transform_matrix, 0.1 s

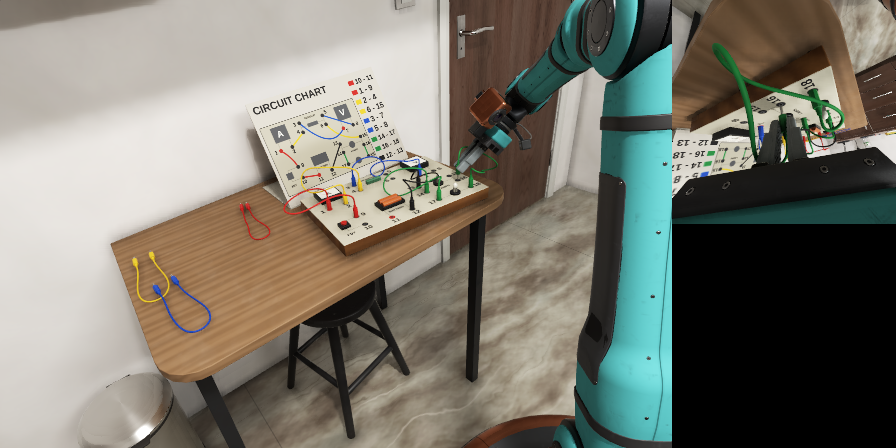R 713 -63 833, 5 71 -70, -100 8 0, 10. Base. Camera -186 347 1298, 85 -7 -52, -17 -97 -15
matrix: -0.054 -0.997 0.053 0.713 -0.700 0.075 0.710 -0.063 -0.712 0.001 -0.702 0.833; gripper: 0.010
base: 0.000 0.000 0.000

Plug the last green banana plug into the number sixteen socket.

matrix: -0.054 -0.997 0.053 0.713 -0.700 0.075 0.710 -0.063 -0.712 0.001 -0.702 0.828; gripper: 0.000
